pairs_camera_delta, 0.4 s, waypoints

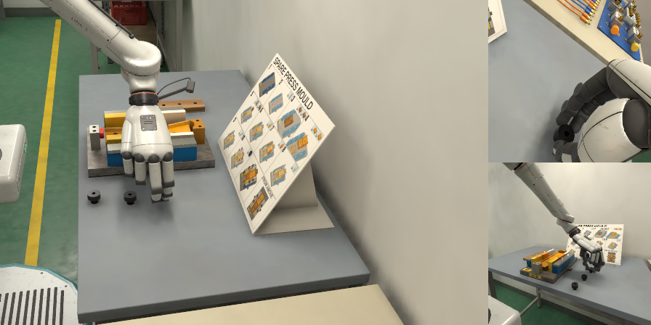R -196 63 1240, -6 87 50, 24 49 -84, 20, tips 22 45 176, 34 86 178, 9 88 178, -14 57 87, -30 57 78. Base. Camera 750, 6 -85 -52

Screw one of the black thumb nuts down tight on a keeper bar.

position x=+3 y=-28 z=-17 rotation rx=+0.1 ry=-0.1 rz=+0.1 grip=-16 thumb thumb_x=+1 thumb_y=+15 thumb_z=-4 index index_x=-1 index_y=-7 index_z=-2 middle middle_x=+0 middle_y=-7 middle_z=-3 ring ring_x=+0 ring_y=+1 ring_z=-5 little little_x=+0 little_y=+2 little_z=-5 | base forward=+0 left=+0 turn_left=+0.0
